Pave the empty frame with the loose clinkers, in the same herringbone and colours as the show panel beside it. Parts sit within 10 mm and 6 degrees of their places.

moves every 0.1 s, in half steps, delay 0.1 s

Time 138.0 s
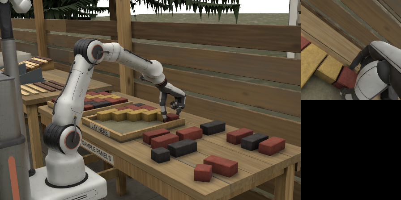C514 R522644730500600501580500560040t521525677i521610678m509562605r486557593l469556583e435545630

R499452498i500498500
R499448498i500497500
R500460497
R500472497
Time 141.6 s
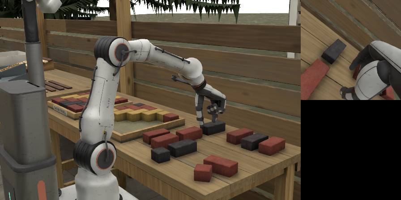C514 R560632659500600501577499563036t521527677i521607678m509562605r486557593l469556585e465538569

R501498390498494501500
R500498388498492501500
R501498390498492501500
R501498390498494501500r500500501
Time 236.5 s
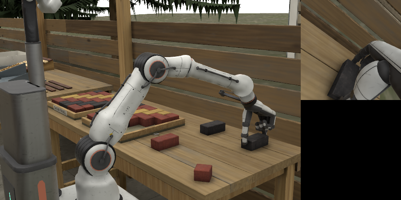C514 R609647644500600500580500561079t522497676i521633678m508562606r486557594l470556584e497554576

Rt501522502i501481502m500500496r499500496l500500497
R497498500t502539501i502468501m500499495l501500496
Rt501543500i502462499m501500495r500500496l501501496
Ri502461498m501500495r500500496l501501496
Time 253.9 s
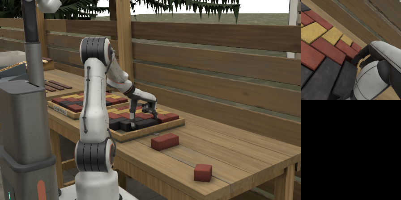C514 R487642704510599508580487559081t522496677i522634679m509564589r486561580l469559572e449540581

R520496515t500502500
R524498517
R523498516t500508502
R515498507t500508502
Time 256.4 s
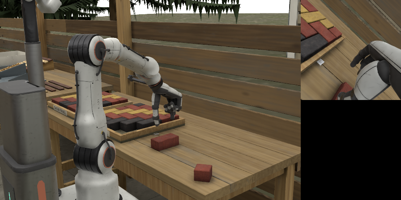C514 R512630666501600501566499575054t522514677i522618678m509562606r486557594l470555585e447535552

R541500415498488501500t500509500i500495500
R537500420497488500500t500502500i500495500
R537500420497488500500t500502500i500498500
R534502420498488501500
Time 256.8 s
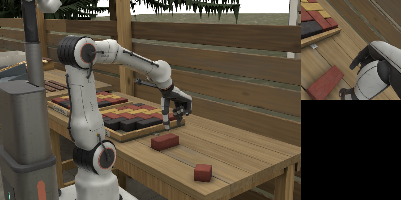C514 R521631648500600501559499581042t522522677i522609678m509562606r486557594l470555585e440535545

R535500417500488500500t500509499i501491499m500500497r500500497l500501498
R535500417499488498500t500503500i499500500m499500500r500499500l501500500
R536500412497488500500i499501500
R535502407497488500500m500500502r500500501l500500501
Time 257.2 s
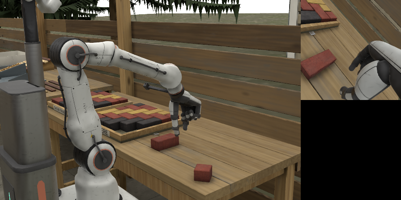C514 R528631630500600501552499585035t522527677i522605678m509562604r486557593l470556584e434536543

R535502400497486500500
R532502399498486501500i500501500
R531502398497488502500
R529502395496488501500
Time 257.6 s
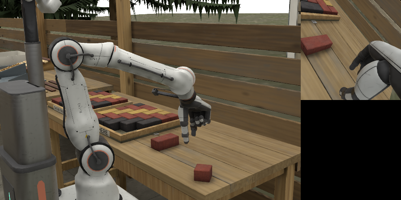C514 R535631609501600502544498590038t522526677i521608678m509562606r486557594l470556585e430536546

R524504395496488501500t499500500
R521504397497488502500
R518508397495488503500
R514514405494490502500
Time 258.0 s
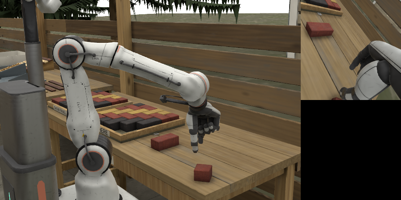C514 R540631586501600502536497593038t521525677i521608678m509562606r486557594l470556585e433536551

R510520420496492501500
R506520442
R503518462
R499510481
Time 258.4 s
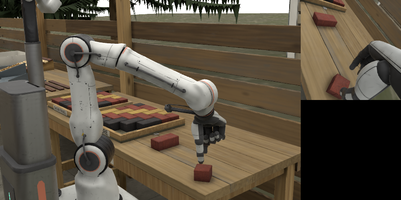C514 R542635571501600502532498595038t521525677i521608678m509562606r486557594l470556585e440535553

R500504493497498502500
hold
hold
hold
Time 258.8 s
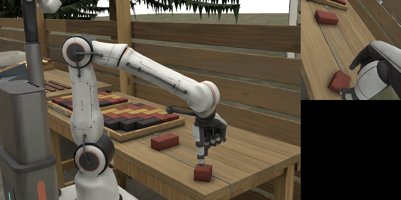C514 R542636569500600500531499595038t521525677i521608678m509562606r486557594l470556585e441535552

hold
R498500501
R500500503
hold
R500500500
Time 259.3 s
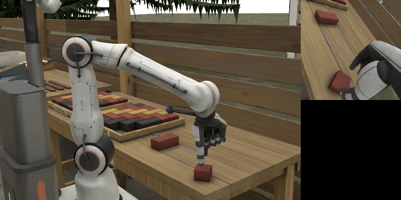C514 R542636570500600500531500595038t521525677i521608678m509562606r486557594l470556585e441535552

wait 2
R499518498
R500538497
R500544497
R500538497
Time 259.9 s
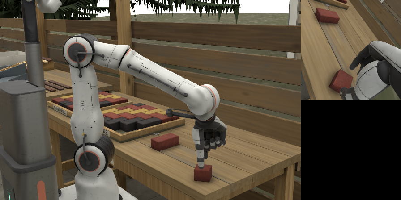C514 R542640569500600500531500595038t521525677i521608678m509562606r486557594l470556585e443535552

R499528498
R500518500
hold
hold
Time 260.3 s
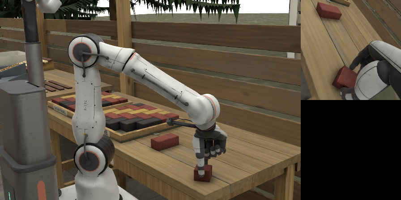C514 R542647569500600500531500595038t521525677i521608678m509562606r486557594l470556585e447535552

hold
Rt500507500i500494500
R500500500t500513500i500489500
Rt500503500i500488500
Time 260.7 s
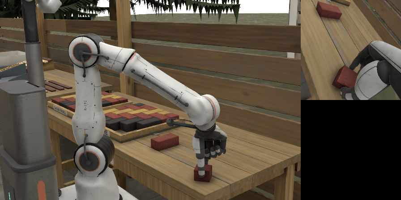C514 R542647569500600500531500595035t521528677i521605678m509562606r486557594l470556585e447535552

Rt501507499i501494499m500500499
Rt502521495i503480495m500500496r500501497l501500497
R499502498t503536490i504469491m500499495r500500496
Rt503540488i504464489m500500495r500500496l501501496
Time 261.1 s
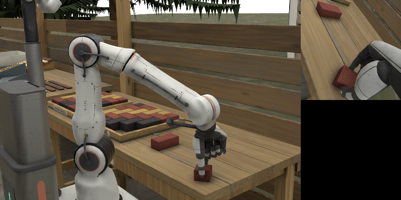C514 R542647569500600500531500595032t521529677i522603678m509562603r486558592l470556583e447535552

Rt503540489i505462489m500500495r500500496l501501496
Rm500500495r500500496
Rm500500496r500501496l501501497
Rm500500496r500501496l500501497
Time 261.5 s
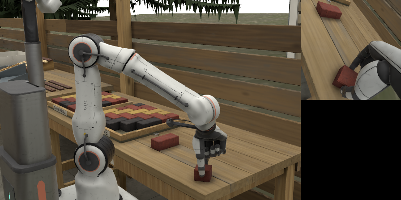C514 R542647569500600500531500595031t521530677i522603678m509562597r486557587l470557579e447535552

R498490501m500500496r499501496l500501497
R498474501t504539488m500500496r499501496l500501497
R500446500500502500500m500501496r499501496l500501497
R501416502
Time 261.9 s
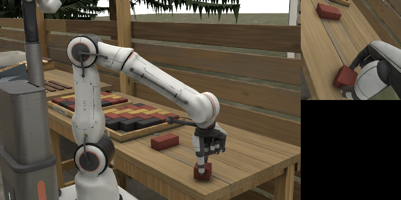C514 R542644569500600500531500595031t521530677i522603678m509562592r486558582l470558575e445535552

R502412523500504500500m500502498r500502498l500501498
R502430562500508500500
R500456595500510500500
R496482606500510500500
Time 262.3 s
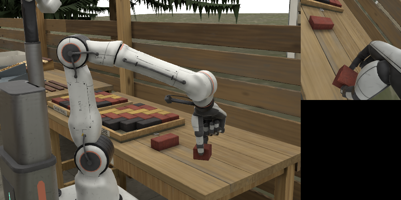C514 R543628578500600500535500594031t521531677i522603678m509564589r486560580l469560572e437535553

R488494608500510500500
R480500611503512500500
R473500609503512498500
R467500606503512498500
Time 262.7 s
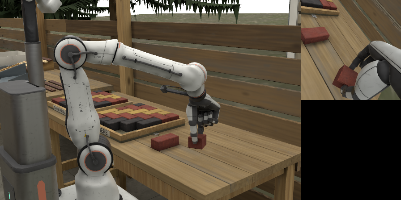C514 R540627602499600498543502590031t521531677i522604678m509564589r486560580l469560572e434536549

R460498603503512498500
R454500602503512498500
R451500598503512498500
R449500591504510499500
